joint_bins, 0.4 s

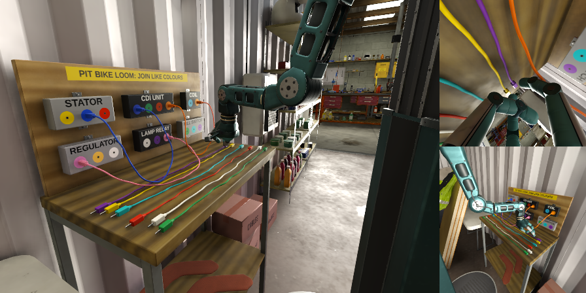R joints 35 10 84 -4 -86 31, 421 -319 34, 30 -68 -67, 27 -61 75, 33, tips 0 30 107, 19 11 152, -19 11 152. Torso joints 806. Base. Camera 203 560 267, 25 -93 -27, -97 -25 -2

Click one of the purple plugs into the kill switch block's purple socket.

127 132 123 128 129 129 56 128 128 128 128 128 128 128 128 128 128 128 128 128
